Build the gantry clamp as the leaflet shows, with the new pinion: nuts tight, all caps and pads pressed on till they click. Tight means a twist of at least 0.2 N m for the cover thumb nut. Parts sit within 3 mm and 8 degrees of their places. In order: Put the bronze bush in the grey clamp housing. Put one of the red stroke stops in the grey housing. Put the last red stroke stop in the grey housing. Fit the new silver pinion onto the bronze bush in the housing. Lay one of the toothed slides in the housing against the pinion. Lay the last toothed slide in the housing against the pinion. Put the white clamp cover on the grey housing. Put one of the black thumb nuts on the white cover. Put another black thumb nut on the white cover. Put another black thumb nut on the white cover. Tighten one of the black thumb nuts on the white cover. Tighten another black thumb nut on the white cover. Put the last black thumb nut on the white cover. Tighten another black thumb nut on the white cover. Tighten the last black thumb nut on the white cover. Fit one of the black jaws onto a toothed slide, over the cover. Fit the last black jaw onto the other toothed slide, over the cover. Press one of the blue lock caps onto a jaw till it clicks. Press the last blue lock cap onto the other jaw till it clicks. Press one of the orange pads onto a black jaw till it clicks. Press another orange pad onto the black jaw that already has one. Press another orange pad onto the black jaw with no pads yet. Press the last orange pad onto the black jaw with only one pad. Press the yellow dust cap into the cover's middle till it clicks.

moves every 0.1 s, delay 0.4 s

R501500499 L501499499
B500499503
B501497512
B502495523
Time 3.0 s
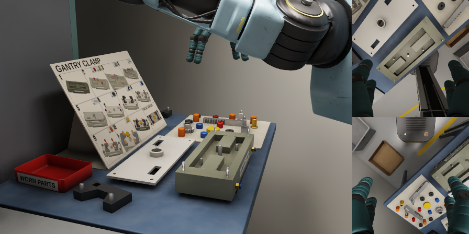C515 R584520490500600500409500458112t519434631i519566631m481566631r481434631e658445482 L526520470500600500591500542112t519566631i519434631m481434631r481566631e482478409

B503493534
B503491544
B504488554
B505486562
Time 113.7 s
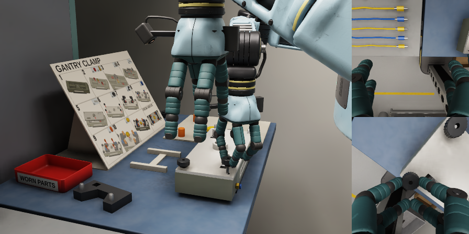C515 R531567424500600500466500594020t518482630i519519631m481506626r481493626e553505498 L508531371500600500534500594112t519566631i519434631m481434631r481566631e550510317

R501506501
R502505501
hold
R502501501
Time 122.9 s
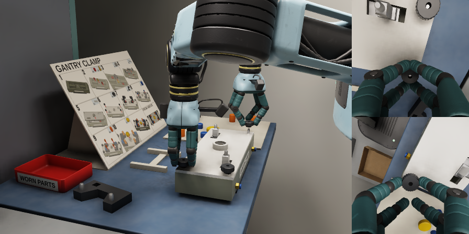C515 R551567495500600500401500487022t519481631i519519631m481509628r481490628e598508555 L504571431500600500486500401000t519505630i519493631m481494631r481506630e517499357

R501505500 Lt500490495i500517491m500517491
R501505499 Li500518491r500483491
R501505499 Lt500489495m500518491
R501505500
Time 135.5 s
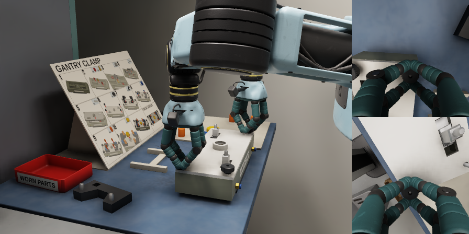C515 R551571491500600500430500572000t519496630i519506631m481505630r481494630e594510553 L504572431500600500404500529000t519505631i519495631m481495630r481505630e516502356

R501499499500556500500r500527482e500498500 L501498499500554500500e499501501
R501499499500565500500t500519488i500469477m500470478r500530478 L501498499500562500500t499481488i500531477m500527480r500472480
R501499499500569500500t500521486i500466473m500467475r500533475 L501499499500565500500t499479486i500534473m500530477r500469476
R501499499500570500500t499524484i500463469m500464471r500536471 L501499499501566500500t499477484i500537468m500532473r500466471
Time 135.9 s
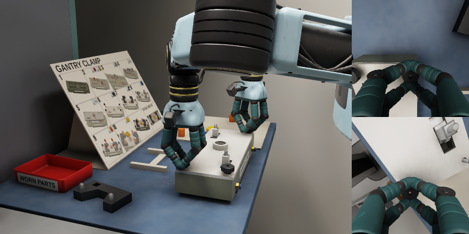C515 R551571491500600500436500577000t519498629i519505630m481505630r481495630e594510553 L504572431500600500407500536000t519504630i519497630m481497629r481503629e516503356

R501499500500570500500e500498500 L501499499501567500500e500501500
R501499500500570500500t499522484 L501499499501567500500
R501499500500570500500 L501499500500567501500m500531474
R501499500500570500500 L501499500500567501500r500464470
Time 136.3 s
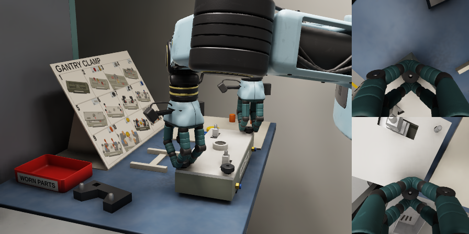C515 R551571491500600500507500600000t520500628i519506631m481505630r481495630e594510553 L504572431500600499454501589000t519502629i519495631m481498629r481504630e516503356

R501499500500570500500t499522485e500498500 L501499500500567500500
R501499500500570500500i500461468 L501499500500567500500t499479486
R501499500500570500500 L501499499500567500500e500501500
R501499500500570500500 L501499499500567500500r500462469
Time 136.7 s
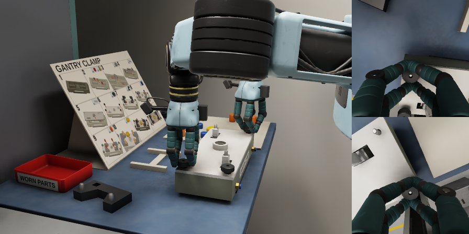C515 R551571491500600500579500561000t519500628i519507631m481504630r481495630e594509554 L504572430500600500532500595000t519502629i519494631m481499628r481506630e516504356

R501499500500570500500 L501499499500566500500
R501499500500570500500e498498498 L501499499500566500500i500540467
R501499500500570500500 L501499500500566500500
R501499500500570500500 L502499500500567500500i500541466e500500500
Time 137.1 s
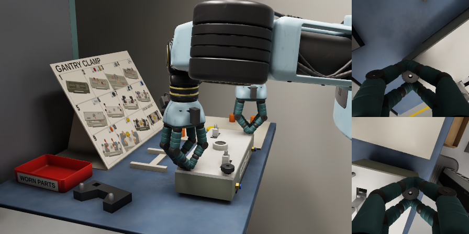C515 R551572491500600500598500482000t520500628i519508632m481504630r481495630e594509554 L504572431500600500590500543000t519500627i519494632m481499628r481507631e516505356

R501499499499568500500m500466472r500534472 L501499500500565500500t499480487m500531475
R501499499499559500500t499514491i500469478m500475482r500526482 L501499500500556500500t499488492i500532477m500522484r500470479
R501499499499544500500t499498499i500488492m500494495r500507495 L501499500500542500500t499503500i500512492m500503497r500490493
R501499499500516500500t499487503i500504499m500510502r500491501 L502499500500515500500t499514503i500495498m500489502r500505499
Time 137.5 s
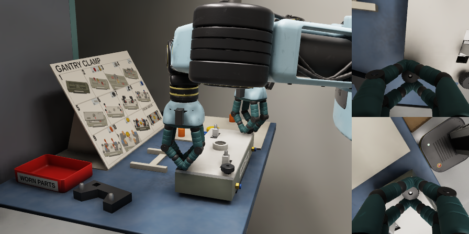C515 R551572491499600500553500415000t520500628i519508632m481503629r481496629e594509553 L504572431500600500594500466000t520500627i519492632m481499628r481507631e516506355

R501499500500488500500t499487503i500507500m500512502r500489502 L502499499500489500500t499514504i500493499m500487503r500507500
R502499500500462500500t499489503m500512503e500497500 L502499500500464500500
R502500500500444500500t499493502m500509502r500492502 L501499500500447500500i500495501m500491503
R501500500500435500500t500498500i500502500m500503501r500497500 L500500500500438500500i500498500m500495501
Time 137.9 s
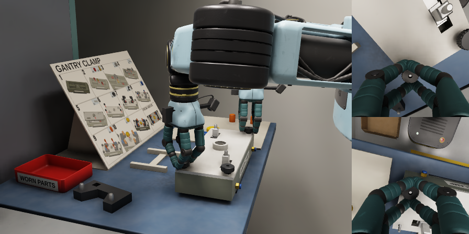C515 R551572491500600500484500401000t520498628i519508632m481503629r481496630e594509553 L504572431500600500551500414000t520501627i519492632m481498628r481508631e516507355

R501500500501431500500r500499500 L500500499500434500500m500499500e500497502
R500499500501430501500m500499500 L501499499500433500500
R501499499500430501500e501499501 L501499500500433500500
R501499499500430500500 L502499500500434500500
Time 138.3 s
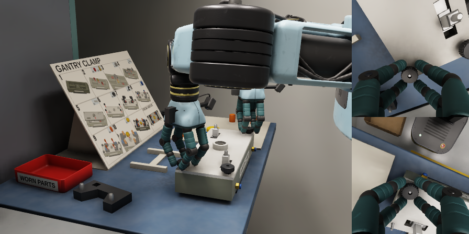C515 R552571491500600500515500401013t518485631i519514631m481514631r481486631e594509554 L504571431500600500574500433012t519514631i519486631m481486631r481514631e516506355

R501500500500430500500 L501499500500434500500
R501500500501430500500 L501500499500433500500
R501500500500430501500 L501500499500433500500
R501499499500430501500e500499500 L501500499500433500500e501496500
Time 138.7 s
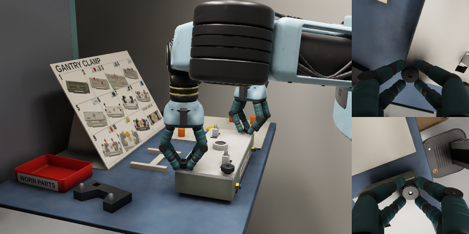C515 R551571491500600500583500445014t519485631i519515631m481515631r481485631e594509554 L504572431500600500600500506013t519515631i519485631m481485631r481514631e516505356

R501499499500430501500 L501499500500434500500
R501499500501430501500 L501499500500434501500
R501499500501430500500 L501499500500433500500
R501500500500431500500e500500500 L501499500500433500500
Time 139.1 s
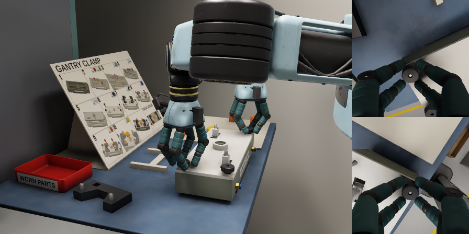C515 R551572491500600500597500525014t519485631i519515631m481515631r481485631e594510554 L504572431500600500566500575013t519515631i519485631m481485631r481515631e516505356

R501500499500431500500t500505500i500495500m500494500r500505500 L501499500500433500500t500494500i500505500m500505500r500495500
R501500500500430500500 L501500499500434500500e500495503
R501499500500432500500t500505500i500495500m500494500r500505500 L501500499500436500500t500494500i500505500m500505500r500495500
R501499500500442500500t500505500i500495500m500494500r500506500 L501499500500445500500t500494500i500505500m500505500r500495500
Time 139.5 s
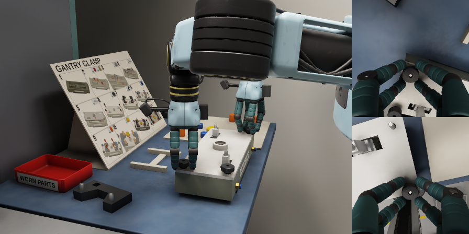C515 R551571491499600500546500589014t519485631i519515631m481515631r481485631e594510554 L504572431500600500492500600013t519515631i519485631m481485631r481515631e516504356

R501499499500455500500t500505500i500495500m500495500r500505500 L501499500500457500500t500497500i500505500m500505500r500495500
R501500499500472500500t500501500i500494500m500499500r500505500e500499501 L501499500500473500500t500500499i500505500m500505500r500495500
Rt500509495i500485492m500485492r500515492 Lt500493497i500508497m500508497r500492497
Rt500520489i500469480m500469480r500531480 Lt500481490i500523486m500523486r500477486
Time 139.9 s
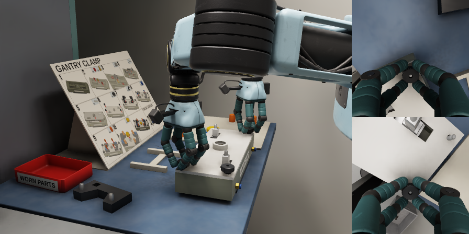C515 R552571491500600500466500594005t519490631i519511631m481510631r481489631e594510554 L504572430500600500423500564004t519509631i519489631m481489631r481510631e516503356

Rt500527482i500461467m500460467r500539468 Lt500473483i500535473m500535473r500466473
Ri500462469 Lt500472481i500537469m500537469r500463469
Rm500462468 Lm500536470r500464470
Rt499524484 Lt499474483m500534472r500467472
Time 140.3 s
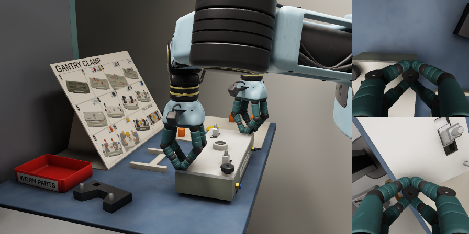C515 R551571491500600500431500572000t519493631i519507632m481506631r481493632e594510554 L504571431500600500405500530000t519508631i519493631m481493632r481506631e516502356

hold
L502498499
R502498499
Lm500535471
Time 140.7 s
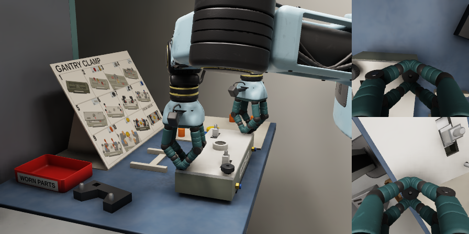C515 R551572491500600500431500572000t519496629i519505631m481504630r481495631e594510554 L504572431500600500404500529000t519504630i519495631m481496630r481502629e516502356

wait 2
R501499500500511501500 L501498499500511500500
R501499500500525501500 L501499499499524500500
R501499500500543501500 L501499499499541500500
R501499499500557500500e499498500 L502499499500554500500i500535471
R501499499500565500500m500463469 L502499499500562500500
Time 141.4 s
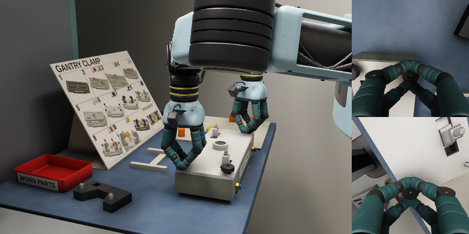C515 R551572491500600500431500572000t519496629i519505631m481504631r481495631e594510554 L504572431500600500404500529000t519504630i519495631m481495630r481502629e516502356

R501499499499569500500 L502499499500566500500
R501499500499570500500 L502499499500567500500i500536470e500501501
R501499500500570500500e500498500 L502499499500567500500
R501499499500570500500 L502498499500567500500r500467473
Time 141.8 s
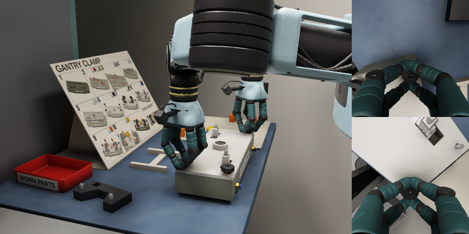C515 R551572491499600500467500594000t519496629i519505631m481504630r481495631e594510554 L504572431500600500424500565000t519503629i519495630m481495630r481502629e516503356

R501498499500570500500r500536470 L501498499500567500500
R501499499500570500500 L501499499500567500500
R501499500500570500500e499498499 L501499499500567500500e499502501
R501499500500570500500r500535471 L501499499500567500500
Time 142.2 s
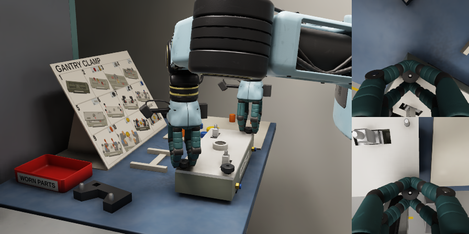C515 R552572491500600499547501588000t519496629i519505631m481503630r481496630e595510554 L504572431500600500492500600000t519502629i519495630m481496630r481502629e516504356

R501499500500570500500 L501499499500567500500
R501499500500570500500 L501499499500566500500
R501499500499570500500e499498499 L501499499500566499500e500502501
R501499500499570500500 L501499499500567499500
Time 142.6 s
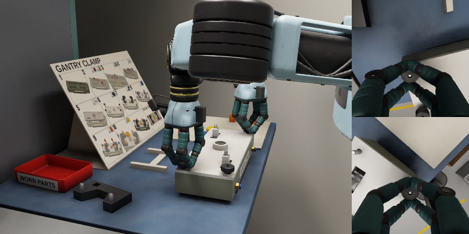C515 R552572491499600500597501524000t519496629i519505631m481503630r481497630e595510554 L504572431500600499566501575000t519501629i519494630m481496630r481502629e516505356

R501499500499570500500 L500499499500567500500t499479485
R501499500500570499500 L500499499500567500500
R501499500500568499500i500463470r500533473 L501499500500565500500m500535471r500469474e500499500
R501499500500558500500t500516490i500472480m500471479r500525482 L501499500500555500500t499486491i500529479m500527480r500477483
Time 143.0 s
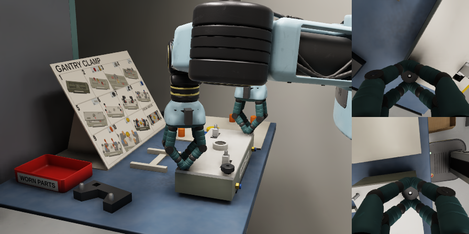C515 R551572491499600500588501453000t519496629i519505631m481504631r481497630e594509554 L504572431500600500599500515000t519500628i519494631m481495631r481502629e516506356

R501499500499543500500t500502498i500491494m500492493r500504496e500496499 L501499500500541500500t499502499i500510493m500508494r500496496
R502499500499516500500t500491502i500507500m500508499r500489502 L501499501500514500500t499513502i500495499m500493500r500511502
R502499500500488500500t499490502i500509501m500509500r500487503 L501498500500487500500t499514503i500492500m500490501r500512503
R502498500500460501500r500487503 L502498500500460500500t499513503i500490502r500512503
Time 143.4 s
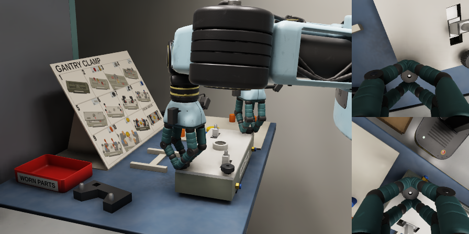C515 R551572491500600500514500401000t519496629i519505631m481504631r481499629e594510553 L504572430500600500573500432000t519500628i519493631m481495631r481502628e516507355

R501499499500441501500i500507501m500508501r500489502 L502499499500441500500t500508502i500491502m500491502r500510503
R501499499501431500500i500503500m500503500r500495501 L501500500500431500500t500502501i500497501m500496501r500504501
R500500500501428500500i500501500m500501500r500499500 L500500500500428500500m500499500r500501500e500497501
R500500500501427500500m500499500r500501500e499500500 L500499500500427500500i500501500m500501500
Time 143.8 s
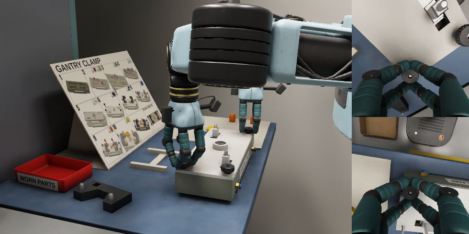C515 R551572491500600500486500401004t519489630i519509630m481509630r481493629e595509554 L504572431500600500553500415002t519510630i519491630m481492630r481508629e516506356

R501500500500427500500 L501499499500427501500t500499500
R502499499500427500500r500501500 L502499499500427501500
R502499499501427501500e499499499 L502499499500427501500
R501499499501426501500 L501499500500426500500
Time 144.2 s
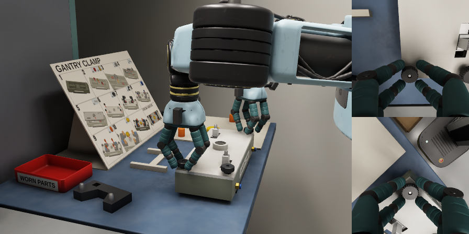C515 R552571491500600500557500418014t518485631i519515631m481516631r481484631e594509554 L504572431500600500597500474015t518516631i519484631m481484631r481516631e515506356

R500500500501426501500 L501500500500426500500e500496501
R501500500500427500500 L501500500500426500500
R501500500500427500500t500494500i500506500m500506500r500495500 L501500500500427501500t500506500i500495500m500494500r500505500
R501499500500427500500t500491500i500509500m500509500r500491500e501499501 L501499499500427501500t500509500i500491500m500491500r500509500
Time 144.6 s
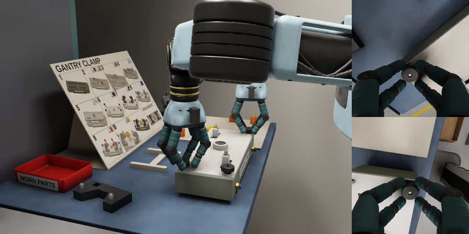C515 R552571491500600500600500491014t518485631i519515631m481515631r481485631e594510554 L504571430500600499582500558014t518515631i519485631m481485631r481515631e516505356

R501499500500427501500i500508500r500492500 L501499499500427501500i500492500r500508500
R501499499501427501500 L501499499500427500500e500496503
R501500499501426500500 L501500500500427500500
R501500499501426500500 L501499500500427500500
